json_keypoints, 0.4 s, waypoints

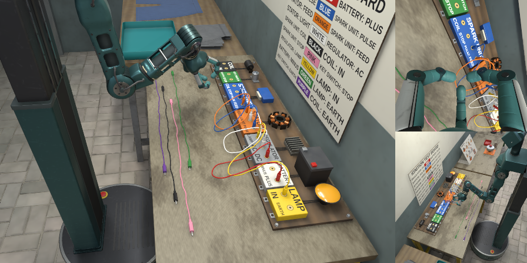R 442 111 141, 56 10 -83, 54 -80 27, 23, tips 0 -20 136, 17 10 136, -18 10 137. Base. Camera 233 -894 755, 13 75 -65, 99 -14 3
{"arm": {"points": [375.0, 99.7, 239.8, 430.0, 128.6, 134.9, 453.5, 93.9, 146.7], "thumb": [0.0, -19.8, 136.4], "index": [17.4, 10.0, 136.0], "middle": [-17.6, 10.2, 136.6]}, "base": [0.0, 0.0, 0.000]}

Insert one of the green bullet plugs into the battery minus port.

{"arm": {"points": [373.5, 173.7, 249.7, 388.3, 220.6, 138.1, 410.1, 183.2, 133.7], "thumb": [0.0, -20.2, 136.1], "index": [17.0, 10.3, 136.0], "middle": [-17.3, 10.2, 136.5]}}
